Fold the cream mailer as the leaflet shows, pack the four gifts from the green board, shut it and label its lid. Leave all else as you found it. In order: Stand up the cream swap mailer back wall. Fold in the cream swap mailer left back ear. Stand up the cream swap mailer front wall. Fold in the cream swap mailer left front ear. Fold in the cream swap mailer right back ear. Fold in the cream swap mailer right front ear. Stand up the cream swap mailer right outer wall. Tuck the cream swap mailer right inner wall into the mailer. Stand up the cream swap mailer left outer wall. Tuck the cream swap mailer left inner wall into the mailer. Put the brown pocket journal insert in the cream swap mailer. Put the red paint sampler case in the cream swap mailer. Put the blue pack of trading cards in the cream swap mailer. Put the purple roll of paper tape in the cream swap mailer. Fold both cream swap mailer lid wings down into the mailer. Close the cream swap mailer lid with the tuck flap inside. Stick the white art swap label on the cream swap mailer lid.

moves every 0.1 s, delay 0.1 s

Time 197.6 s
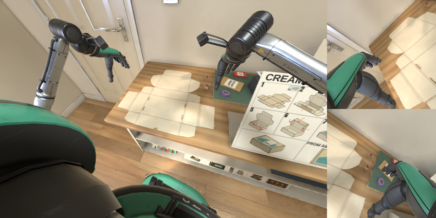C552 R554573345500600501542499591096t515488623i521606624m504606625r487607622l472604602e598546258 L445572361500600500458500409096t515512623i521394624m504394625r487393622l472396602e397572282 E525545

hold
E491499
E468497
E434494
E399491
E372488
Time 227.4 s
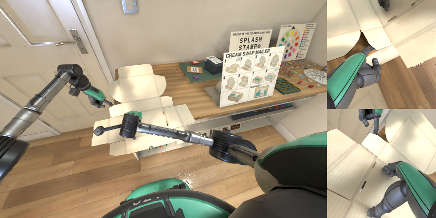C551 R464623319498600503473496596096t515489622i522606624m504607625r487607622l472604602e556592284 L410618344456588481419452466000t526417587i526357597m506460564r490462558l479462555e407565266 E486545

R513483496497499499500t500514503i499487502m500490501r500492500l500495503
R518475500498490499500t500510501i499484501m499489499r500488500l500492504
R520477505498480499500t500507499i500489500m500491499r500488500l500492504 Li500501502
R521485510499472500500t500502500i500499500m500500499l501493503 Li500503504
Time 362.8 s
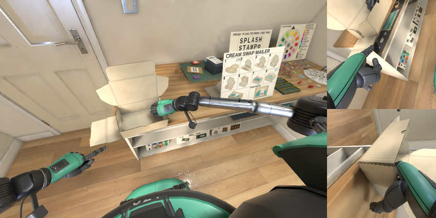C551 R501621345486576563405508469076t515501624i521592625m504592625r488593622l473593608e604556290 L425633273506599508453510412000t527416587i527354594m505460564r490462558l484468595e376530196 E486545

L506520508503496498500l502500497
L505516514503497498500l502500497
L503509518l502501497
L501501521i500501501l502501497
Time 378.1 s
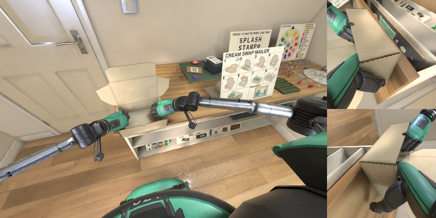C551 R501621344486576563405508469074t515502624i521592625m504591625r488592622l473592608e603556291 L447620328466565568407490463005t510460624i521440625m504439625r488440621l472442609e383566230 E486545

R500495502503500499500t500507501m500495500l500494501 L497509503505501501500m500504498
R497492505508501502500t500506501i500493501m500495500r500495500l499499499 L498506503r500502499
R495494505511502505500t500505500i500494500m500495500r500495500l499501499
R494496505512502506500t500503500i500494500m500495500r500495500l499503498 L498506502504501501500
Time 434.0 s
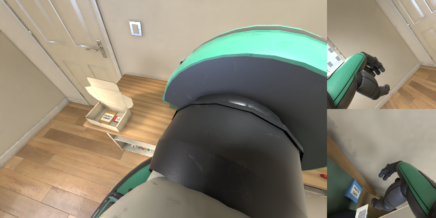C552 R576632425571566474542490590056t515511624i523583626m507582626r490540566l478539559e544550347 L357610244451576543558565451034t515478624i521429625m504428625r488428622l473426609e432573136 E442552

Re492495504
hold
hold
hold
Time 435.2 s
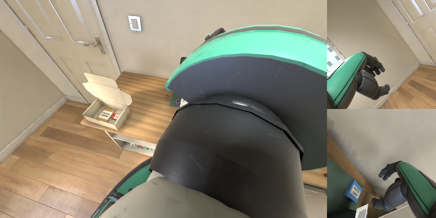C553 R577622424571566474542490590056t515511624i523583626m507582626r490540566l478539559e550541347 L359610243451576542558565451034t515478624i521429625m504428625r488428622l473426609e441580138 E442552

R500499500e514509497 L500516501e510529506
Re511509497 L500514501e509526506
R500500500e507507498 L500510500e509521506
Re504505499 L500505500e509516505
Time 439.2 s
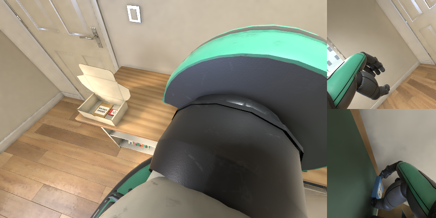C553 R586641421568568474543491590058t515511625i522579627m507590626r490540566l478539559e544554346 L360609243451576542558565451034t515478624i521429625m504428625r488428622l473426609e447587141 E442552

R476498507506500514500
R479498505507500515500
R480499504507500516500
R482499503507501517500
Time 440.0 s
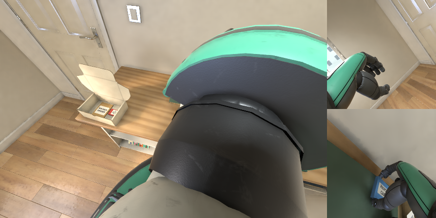C553 R568641424533594489548493588058t513511625i522579627m507590626r490540566l478539559e557541345 L360609243451576542558565451034t515478624i521429625m504428625r488428622l473426609e447587141 E442552

R479500499507503516500
R478501498507504515500
R480501498506504513500
R486501498504502509500
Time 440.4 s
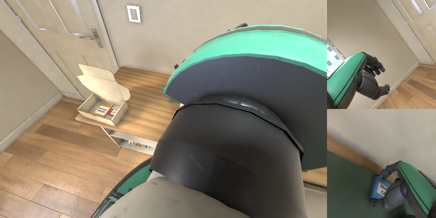C553 R560641424515599497552495585058t514511625i522579627m507590626r490540566l478539559e562538343 L360609243451576542558565451034t515478624i521429625m504428625r488428622l473426609e447587141 E442552

hold
hold
hold
R501501500501500502500t501499500i502495499m500497500
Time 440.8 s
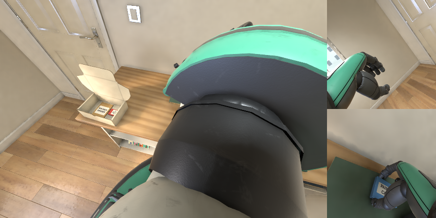C553 R557641424509600499553496585058t514511625i522579627m507590626r490540566l478539559e563538343 L360609243451576542558565451034t515478624i521429625m504428625r488428622l473426609e447587141 E442552

R502501500502500505500m500492500
R502501500503500506500i501496499m500488500
R501501499503500504500t500499500m500488500
R500501499502500502500t501504500i499495499m500500499
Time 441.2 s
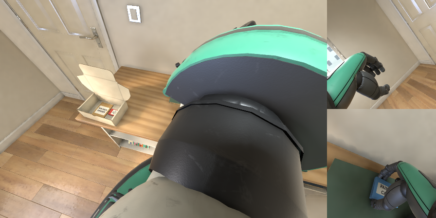C553 R558641424502600502553497585055t515508625i524578626m507580626r490540566l478539559e564537342 L360609243451576542558565451034t515478624i521429625m504428625r488428622l473426609e447587141 E442552

Rt501513499i499491499m499500499r500500497l501500498
Rt502523497i499488498m499497498
Rt502524497i499487498m500493499r500500497l501500497
Rt503524496i499485497m500492498r500500497
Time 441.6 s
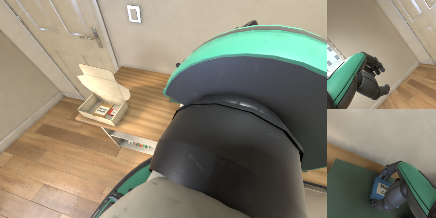C553 R558641424502600502553497585053t514510624i524577626m506580625r490540562l479539556e565537342 L360609243451576542558565451034t515478624i521429625m504428625r488428622l473426609e447587141 E442552

Ri499484497m500491498r500500497l501500498
Rr500500497l500500498
R501498501m500492499r500500497l500500498 L500497500
R501491501e499492500 L500490500e506497504
R500482501t502524497r500501497l500501498e500483500 L500480500e509491507
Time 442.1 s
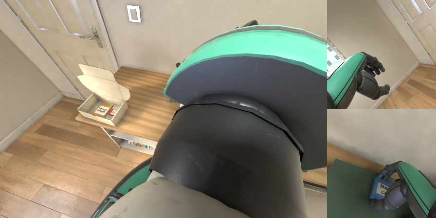C553 R558641424502600502553497585053t515510624i524577626m507580625r490540559l479540554e565537341 L360608243451576542558565450034t515478624i521429625m504428625r488428622l473426609e447587141 E442552

R500474500e501475499 L500473500501500501500e509484507
R500473500e501475499 L500473499e507482506
R500474500r500501498l500501498e501476499 L500475500500500500500e506482506
R500479500e499479500 L500481500e507483507
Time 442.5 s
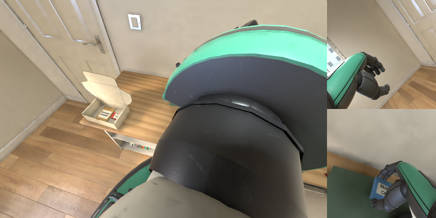C552 R556640425502600503553497585053t514510624i525577626m507580625r490541557l478541552e564538342 L358607244451576543558565451034t515478624i521429625m504428625r488428622l473426609e448591145 E442552

R500488500e497485501 L500489500e508487507
Rt503524497r499502499e497494501 L500497500e506495505
hold
hold
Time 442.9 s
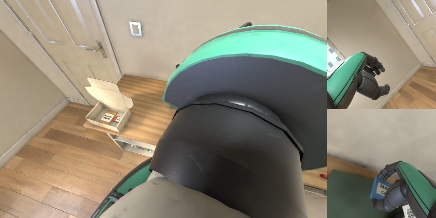C552 R555643425502600502553497585053t515510624i525577626m507580625r490543556l478541551e562538343 L357610244451576543558565451034t515478624i521429625m504428625r488428622l473426609e450592147 E442552

hold
hold
R489491494
R477483489
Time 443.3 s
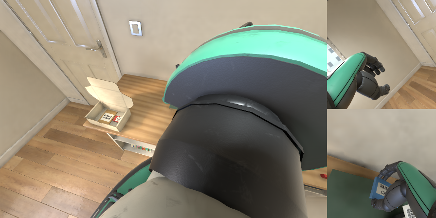C552 R554641425502600503553497584053t515510624i525577626m507580625r490543556l478541551e563537342 L357610244451576543558565451034t515478624i521429625m504428625r488428622l473426609e450592147 E442552

R465476483500499500500
R460473479500498500500
R458474473499494500500
R459477468499491501500
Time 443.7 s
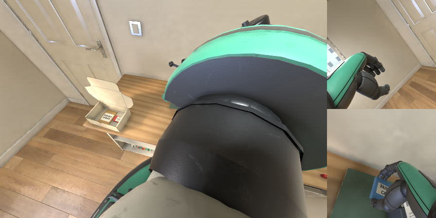C552 R537630415502600503549496587053t515510624i525577626m507580625r490543556l478541551e568532340 L357610244451576543558565451034t515478624i521429625m504428625r488428622l473426609e450592147 E442552

R460481464498487501500
R460483462498485501500
R461484461498484500500
R461484461498484500500
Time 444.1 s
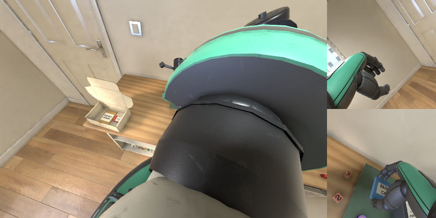C552 R523624402501600502533498594053t515510624i525577626m507580625r490543556l478541551e573528336 L357609244451576543558565451034t515478624i521429625m504428625r488428622l473426609e450592147 E442552

R461484461499484501500
R461484461499484501500e504500496
R462486460498484501500
R462487459498482500500
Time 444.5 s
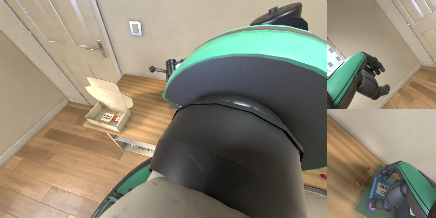C552 R507617386500600501511499599053t515510624i525577626m507580625r490543556l478541551e575526335 L357609244451576543558565451034t515478624i521429625m504428625r488428622l473426609e450592147 E442552

R464491458498479500500
R465495456499477500500
R467499453499474501500
R469502452499472501500
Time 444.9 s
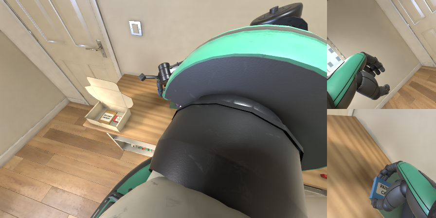C552 R492615365500600500475500597053t515510624i525577626m507580625r490543556l478541551e574526335 L357609244451576543558565451034t515478624i521429625m504428625r488428622l473426609e450592147 E442552

R472506451499471500500
R472508451499470500500
R471510453499470500500
R468513456499471501500
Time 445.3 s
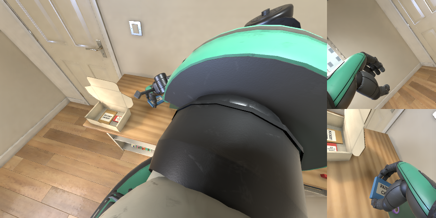C552 R482618348501600500442500581053t515510624i525577626m507580625r490543556l478541551e571528338 L357609244451576543558565451034t515478624i521429625m504428625r488428622l473426609e450592147 E442552

R464517461499474501500
R460520467500476501500
R457523472500479500500
R457524476500481500500
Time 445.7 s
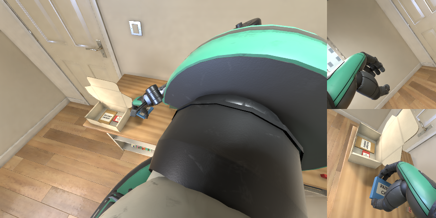C552 R466626334501600500418500557053t515510624i525577626m507580625r490543556l478541551e559539344 L357609244451576543558565451034t515478624i521429625m504428625r488428622l473426609e450592147 E442552

R462521481500485500500e464524511
R471516486500488501500
R484508492
R495503496
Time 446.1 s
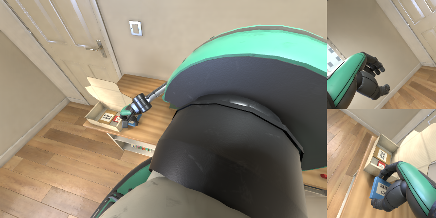C552 R454633328500600500409500542053t515510624i525577626m507580625r490543556l478541551e548547347 L358610244451576543558565451034t515478624i521429625m504428625r488428622l473426609e450592147 E442552

R500500500500500500500
hold
hold
hold
R500499500
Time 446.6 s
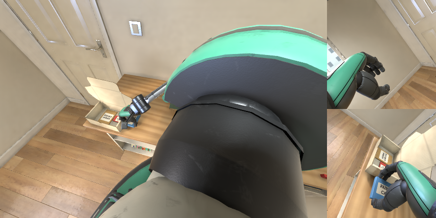C552 R454633328500600500409500541053t515510624i525577626m507580625r490543556l478541551e547547347 L357609244451576543558565451034t515478624i521429625m504428625r488428622l473426609e450592147 E442552

hold
R501498500
hold
hold
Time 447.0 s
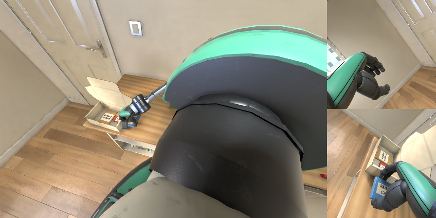C552 R454632328500600500409500541053t515510624i525577626m507580625r490543556l478541551e548547347 L357609244451576543558565451034t515478624i521429625m504428625r488428622l473426609e450592147 E442552

hold
R488500504
R474501509
R459501513500500501500
R452502516
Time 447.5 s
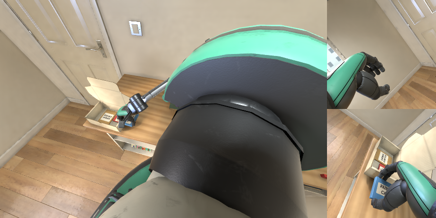C552 R445633331500600500409500542053t515510624i525577626m507580625r490543556l478541551e541550348 L357609244451576543558565451034t515478624i521429625m504428625r488428622l473426609e450592147 E442552

R448502518
R448501518501500501500e459508500
R449501518e457508497
R449501518e457506495
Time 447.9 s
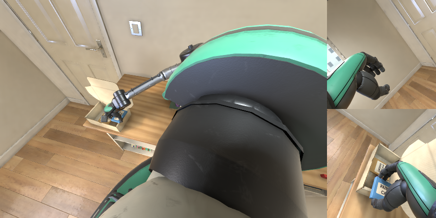C552 R424634338499600500409499541053t515510624i525577626m507580625r490543556l478541551e524554348 L357609244451576543558565451034t515478624i521429625m504428625r488428622l473426609e450592147 E442552

R449502518t504524497m499492498e457506492
R449502518501501502500e457506489
R454508518
R462515518
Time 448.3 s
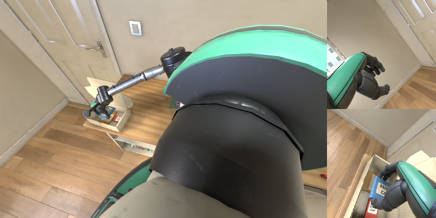C552 R404635345499600500409499542053t517510624i524577626m506579625r490543556l478541551e506557344 L357609244451576543558565451034t515478624i521429625m504428625r488428622l473426609e450592147 E442552

R478526515
R492534510t501524497
R500539504
R501536501
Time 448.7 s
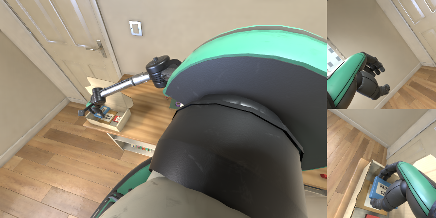C552 R398648350499600500409499542053t516510624i524577626m506579625r490543556l478541551e498563337 L357609244451576543558565451034t515478624i521429625m504428625r488428622l473426609e450592147 E442552

R502529500
R501520500
R500510500
hold
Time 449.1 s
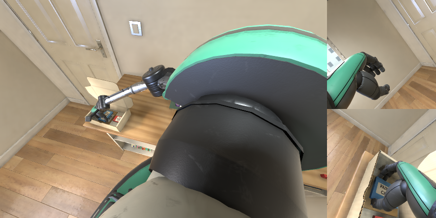C552 R398656349498600501409498542053t516510624i524577626m506579625r490543556l478541551e495568333 L357609244451576543558565451034t515478624i521429625m504428625r488428622l473426609e450592147 E442552

Rt500524497
hold
hold
R500500500t501512499i499492499m500496499
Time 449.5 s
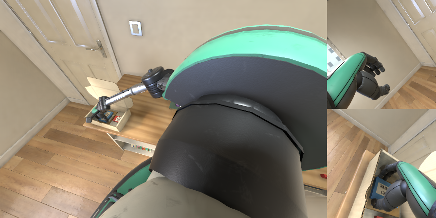C552 R398657350498600501409498542053t515510624i524577626m506579625r490543556l478541551e495568333 L357609244451576543558565451034t515478624i521429625m504428625r488428622l473426609e450592147 E442552

Rt501500500i500501500m500499500
Rt501499500m500501500
Rt501499500i500502500m500502500
Rt501499500i500502500m500503500
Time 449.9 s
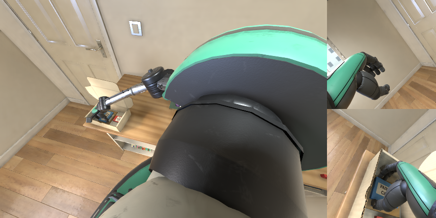C552 R398657350498600501409498542056t515508624i524578626m506580625r490543556l478541551e495568333 L357609244451576543558565451034t515478624i521429625m504428625r488428622l473426609e450592147 E442552

Rt500498500i500503500m500503500
Rt500493500i500511500m500507500r500498504l500500502
Rt500495500r500499504l500499503
Rt500498500i499507499r500498507l501498506
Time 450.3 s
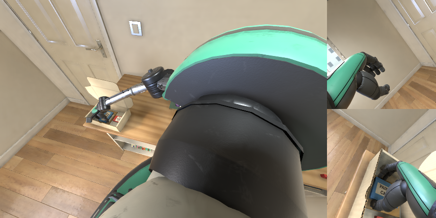C552 R398657350498600501409498542067t516504624i525585626m506586625r490542557l478541552e495568333 L357609244451576543558565451034t515478624i521429625m504428625r488428622l473426609e450592147 E442552

Rt500502500m500502500
Rr500500504l500500503
Rr500500502l500500502
Rr500500502l500500502
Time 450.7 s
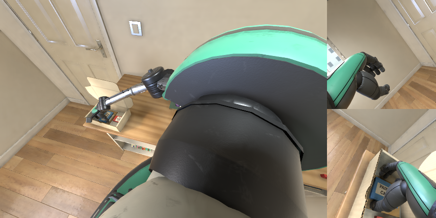C552 R398657350498600501409498542070t516504624i524589625m506589625r490541564l478540558e495568333 L357609244451576543558565451034t515478624i521429625m504428625r488428622l473426609e450592147 E442552

Rl501499502
Rr500500502
R501498500r500499501
R500487500e503491507
R500474500e507485513
R501459499e513479518
